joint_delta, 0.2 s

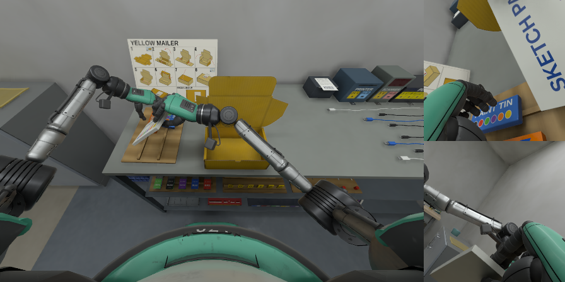R joints 31 16 -45 102 92 -35 -54, 420 170 1043, 14 79 -60, 11 59 80, 5, tips 15 30 124, 19 50 125, 4 50 124, -13 48 121, -28 49 109. L joints 46 40 -29 74 84 -80 -66, 556 249 933, 8 -4 -100, -25 97 -6, 76, tips 15 -1 125, 21 -92 125, 4 -93 125, -13 -93 122, -27 -90 109. Torso joints 313. Base. Head 0 50. Camera 102 0 1360, 59 0 -80, 0 -100 0

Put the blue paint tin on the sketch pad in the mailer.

R459559568557558452478495t500516495i500488495m500497498r501497499l500500500 L649382395325429422416501t500500500i500500500m500500500r500500500l499496498 B500500500 E501500
